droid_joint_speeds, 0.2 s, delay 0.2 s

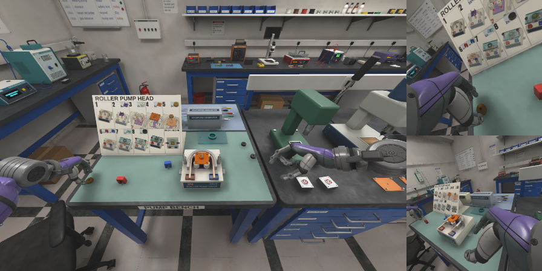R joints 4 81 0 115 121 -40 1, 386 -237 185, -19 68 -71, 96 27 0, 26, tips 15 18 124, 15 75 125, 6 44 74, -10 40 66. L joints 11 62 1 94 48 -51 24, 446 494 44, 1 0 -100, -96 -27 -1, 39, tips 15 -20 124, 24 -74 125, 6 -74 125, -10 -40 66. Torso joints 495. Base. Head 0 41. Camera 134 0 546, 75 0 -66, 0 -100 0

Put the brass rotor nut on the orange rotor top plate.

[-0.02, 0.00, 0.01, 0.00, 0.00, 0.00, -0.01, 0.73, 0.000, 0.000, 0.000, 0.000, 0.000, 0.000, 0.000, 0.000, 0.000, 0.000, 0.000, 0.000, 0.07, -0.11, -0.11, -0.14, -0.07, 0.10, -0.06, 0.69, 0.000, -0.018, 0.000, 0.000, 0.019, 0.000, 0.000, 0.019, 0.000, 0.000, 0.000, 0.000, 0.000, 0.000, 0.000, 0.00, 0.00, 0.00]
